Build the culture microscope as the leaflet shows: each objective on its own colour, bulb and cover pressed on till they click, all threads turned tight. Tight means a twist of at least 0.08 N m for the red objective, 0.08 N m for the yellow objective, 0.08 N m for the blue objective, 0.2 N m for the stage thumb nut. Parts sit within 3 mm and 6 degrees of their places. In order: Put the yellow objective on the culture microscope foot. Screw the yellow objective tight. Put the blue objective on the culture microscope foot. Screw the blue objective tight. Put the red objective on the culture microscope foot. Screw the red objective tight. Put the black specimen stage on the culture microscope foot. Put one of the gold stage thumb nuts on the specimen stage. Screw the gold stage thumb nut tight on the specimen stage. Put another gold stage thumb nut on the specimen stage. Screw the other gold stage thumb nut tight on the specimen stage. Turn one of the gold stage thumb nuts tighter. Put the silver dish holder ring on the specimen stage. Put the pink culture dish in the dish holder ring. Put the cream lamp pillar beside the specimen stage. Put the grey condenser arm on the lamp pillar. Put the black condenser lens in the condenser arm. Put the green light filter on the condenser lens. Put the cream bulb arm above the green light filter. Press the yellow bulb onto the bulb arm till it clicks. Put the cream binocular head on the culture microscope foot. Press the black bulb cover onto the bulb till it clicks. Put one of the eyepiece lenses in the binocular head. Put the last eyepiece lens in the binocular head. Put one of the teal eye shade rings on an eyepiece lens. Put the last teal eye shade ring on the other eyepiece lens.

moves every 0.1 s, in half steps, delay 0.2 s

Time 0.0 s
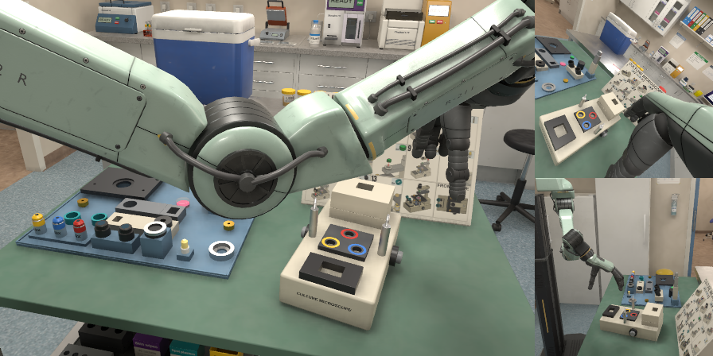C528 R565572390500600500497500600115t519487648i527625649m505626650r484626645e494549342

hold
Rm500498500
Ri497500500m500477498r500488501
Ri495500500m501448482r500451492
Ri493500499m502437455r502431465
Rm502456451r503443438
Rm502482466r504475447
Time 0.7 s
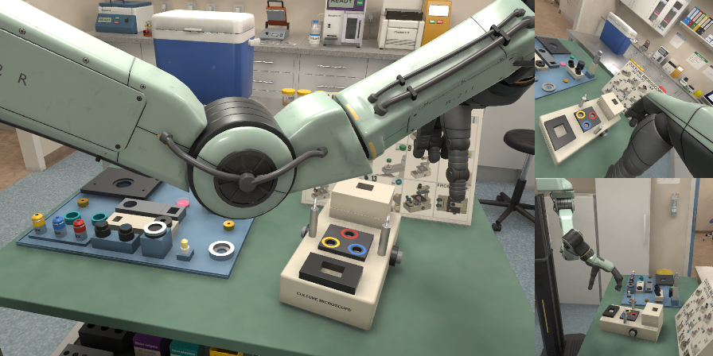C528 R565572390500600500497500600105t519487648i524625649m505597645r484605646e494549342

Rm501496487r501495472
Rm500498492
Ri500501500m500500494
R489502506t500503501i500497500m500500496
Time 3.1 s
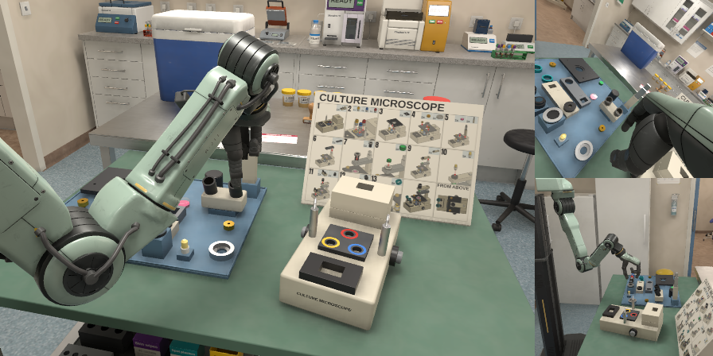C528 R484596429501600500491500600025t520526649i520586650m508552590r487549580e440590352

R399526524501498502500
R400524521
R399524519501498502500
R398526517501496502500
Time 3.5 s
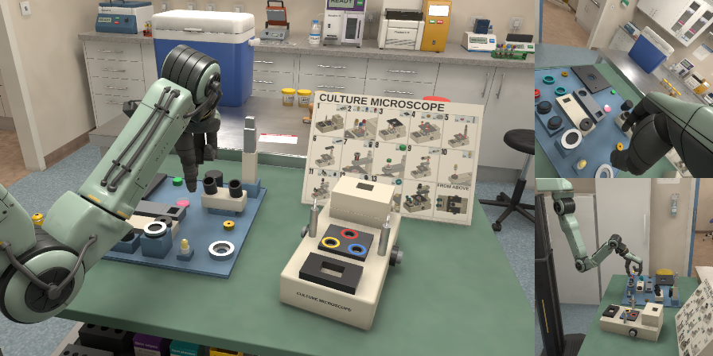C528 R461602435501600500489500599025t520525649i520586650m508552590r487549580e428594349

R397526516
R397526514
R397524511501498502500
R396524509
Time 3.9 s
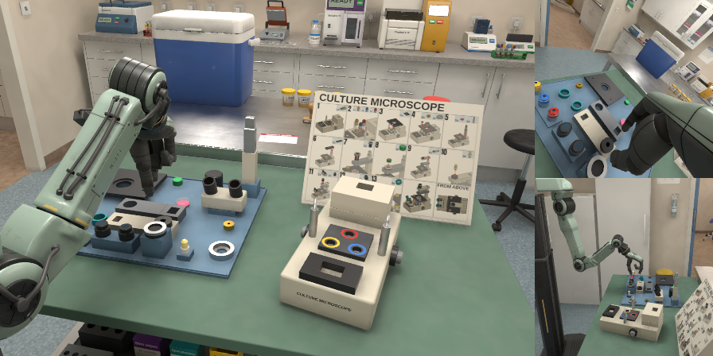C528 R439608439500600500488500599025t520525649i520586650m508552590r487549580e418597344

R397524507500498500500
R397524507
R396524505501498502500
R395524503
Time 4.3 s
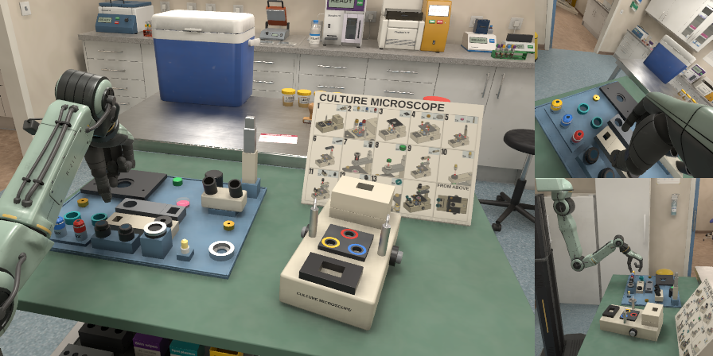C528 R416613441501600499487501599025t520525649i520586650m508552590r487549580e411598339

R396522500501496502500
R401522500
R409520498
R427516498
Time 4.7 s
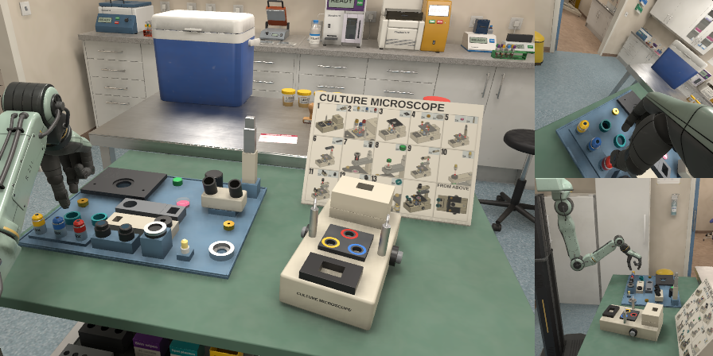C528 R393618442501600499485501599025t520526649i520586650m508552590r487549580e407599336

R450512499501498502500
R473506501
R491502500
hold
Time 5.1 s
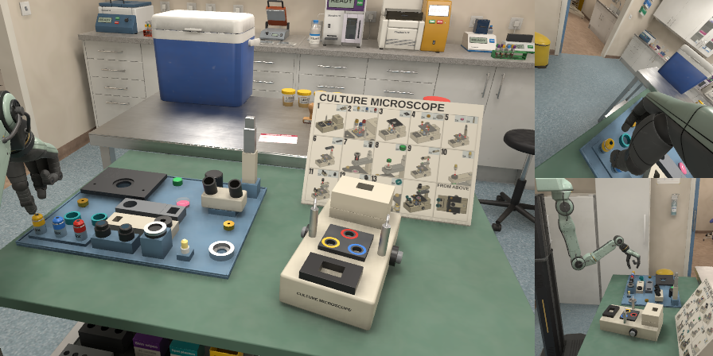C528 R377622441501600500484500599025t520525649i520586650m508552590r487549580e405599336

hold
hold
hold
hold
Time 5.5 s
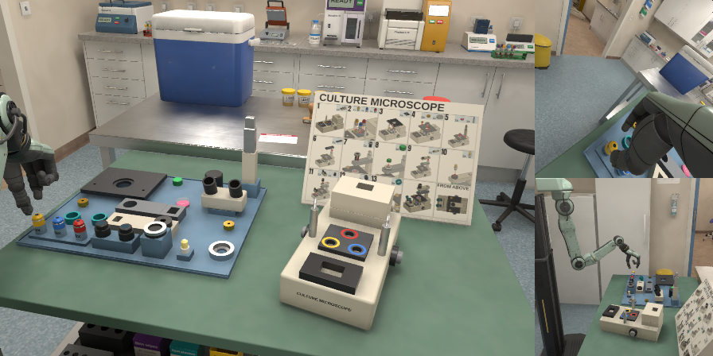C528 R376622441500600500484500599025t520525649i520586650m508552590r487549580e405599336

R502512499
R504526498
R504530498
R502528499t499502500i500498500
R502526499t499505500i500495500
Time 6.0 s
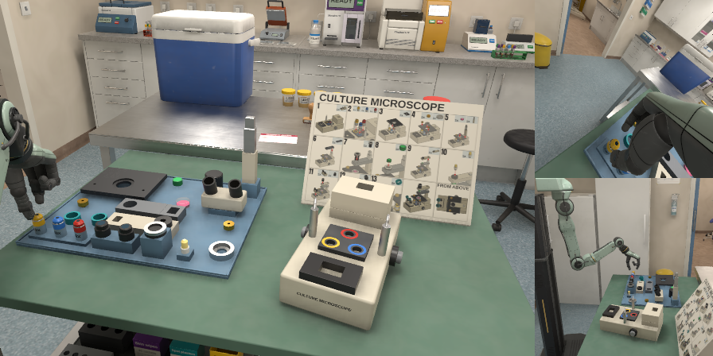C528 R376626441500600500484500599025t520525649i520586650m508552590r487549580e405599335

R500524500502500499500t500505500
R499522498t500504500i500495500
R499518498t500504500i501495500
R500510500t500504500i501494500
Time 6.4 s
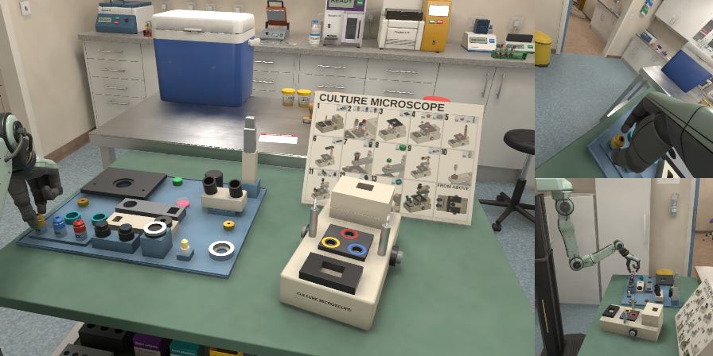C528 R376631441500600500484500599018t519530649i520582650m508552590r487549580e406599333

Rt500504500i501494500
Rt500504500i500495500
Rt500504500i500497500
Rt500502499i500497499
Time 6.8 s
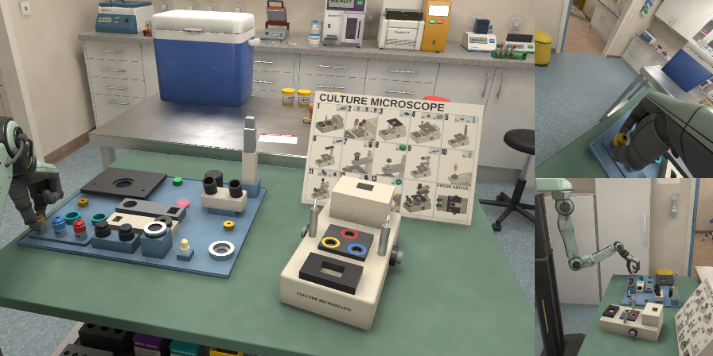C528 R376633441500600500484500599011t520534649i521576650m508552590r487549580e406599332

Rt500506498i501493498m500500498r500500498
Rt501510497i502489496m500499496r500500496
Rt501511497i502489496
Ri502489497m500500496r500500496
Rm500500496r500500497
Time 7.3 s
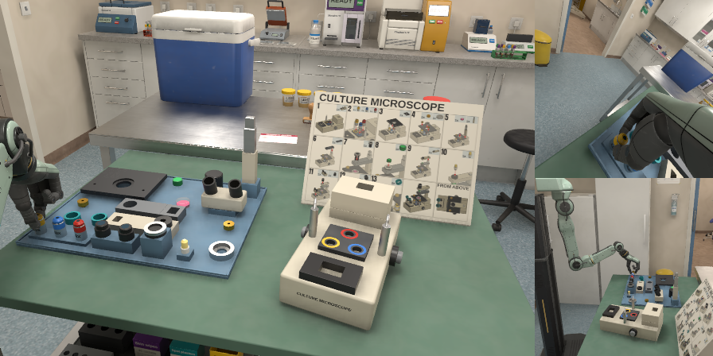C528 R376633441500600500484500599009t519536648i521574650m508552588r487549578e406599332

R500496500m500500496r500500497
R500480500m500500496r500501497
R502462499
R511442499500502500500i501489497m500500496r500501497
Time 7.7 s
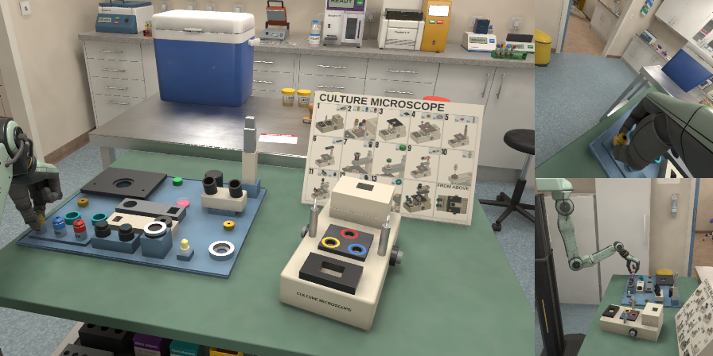C528 R376633441500600500484500599008t519536648i522574650m508552583r487549573e406599332

R523426497500506500500
R546420494500510500500m500501497r500501497
R570424490500514500500
R586434486498516501500
